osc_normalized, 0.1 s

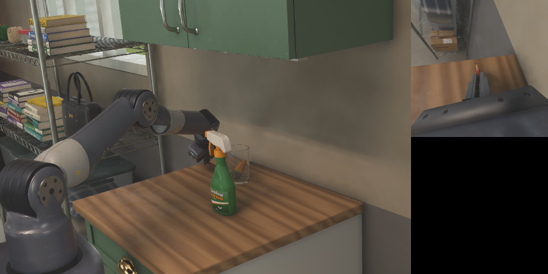R 747 397 32, 32 59 -74, 92 0 40, 6. Camera -237 -1163 649, 51 81 -28, 83 -55 -8

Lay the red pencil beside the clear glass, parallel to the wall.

[0.003, -0.004, -0.019, 0.017, 0.002, 0.001, 0.92]
